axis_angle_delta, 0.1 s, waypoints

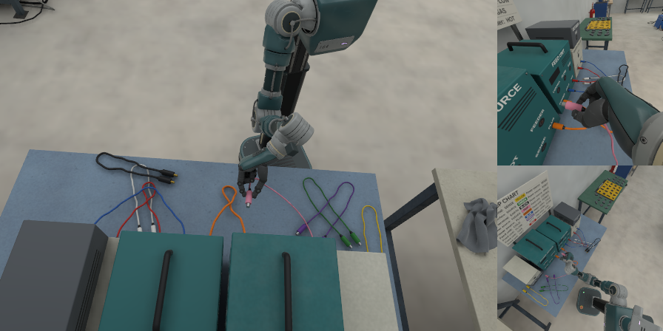R 516 -412 269, 60 -24 -76, -39 -92 -1, 4, tips 16 34 124, 16 60 125, 7 45 63, -10 43 56, -22 42 50. Base. Camera 853 -593 1108, -44 21 -87, 31 95 8

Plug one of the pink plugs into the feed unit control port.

position: -1.5 -3.3 3.1; rotation: -0.73 0.14 -0.67 0.6; gripper: 0.0; thumb: 0.1 1.4 -0.5; index: 0.2 -1.3 -0.4; middle: 0.0 -0.1 0.0; ring: 0.0 0.0 0.0; little: 0.0 0.0 0.0
base: 0.0 -0.1 0.0
